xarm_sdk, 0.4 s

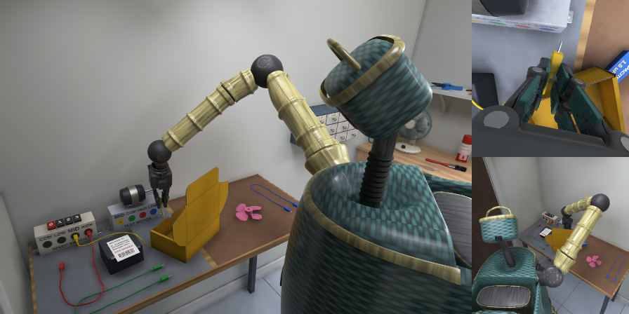R 751 -320 131, 11 -8 -99, -74 -68 -2, 13. Base. Camera 142 582 820, 29 -86 -42, -94 -33 3
arm.set_servo_cartesian([751.1, -320.1, 131.1, -178.6, -7.5, -47.7])
arm.set_gripper_position(98)
base.move(0.0, 0.0, 0.0)

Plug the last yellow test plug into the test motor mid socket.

arm.set_servo_cartesian([805.7, -237.9, 125.7, -179.3, -7.9, -39.9])
arm.set_gripper_position(0)
base.move(-0.1, 0.0, 0.0)
